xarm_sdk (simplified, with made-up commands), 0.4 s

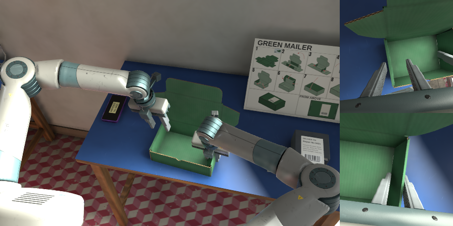R 619 -192 30, 25 0 -97, -3 -100 -1, 28. L 629 13 136, 19 -13 -97, -4 -99 12, 50. Base. Camera -37 -312 1080, 59 25 -76, 32 -94 -6
right.set_servo_cartesian([619.3, -192.0, 29.8, -179.4, -14.7, -1.6])
right.set_gripper_position(185)
left.set_servo_cartesian([628.5, 12.6, 136.1, 173.0, -11.0, -1.0])
left.set_gripper_position(335)
base.move(0.0, 0.0, 0.0)

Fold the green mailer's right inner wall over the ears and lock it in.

right.set_servo_cartesian([617.2, -195.3, 27.6, -180.1, -25.9, -1.5])
right.set_gripper_position(97)
left.set_servo_cartesian([643.4, -80.3, 128.5, 148.5, -5.3, -1.2])
left.set_gripper_position(267)
base.move(0.1, 0.0, 0.0)
